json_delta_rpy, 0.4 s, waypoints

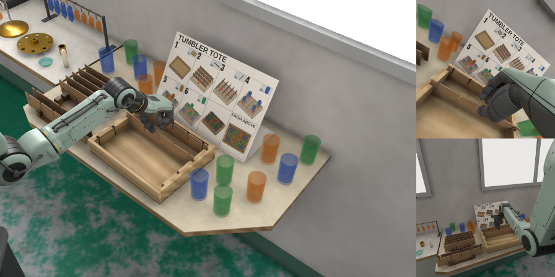R 441 -444 106, 2 -3 -100, 62 -78 3, 13, tips 19 40 149, 30 72 150, 8 72 150, -13 48 79. Base. Camera -646 -470 1160, 69 -9 -72, -10 -99 3

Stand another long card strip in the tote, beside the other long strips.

{"arm": {"position": {"x": 34.6, "y": 74.0, "z": 28.0}, "rotation": {"roll": 0.6, "pitch": 0.6, "yaw": 1.8}, "thumb": {"thumb_x": 0.0, "thumb_y": 0.1, "thumb_z": 0.0}, "index": {"index_x": 0.0, "index_y": -0.1, "index_z": 0.0}, "middle": {"middle_x": 0.0, "middle_y": -0.2, "middle_z": -0.1}, "ring": {"ring_x": 0.0, "ring_y": 0.0, "ring_z": 0.1}}}
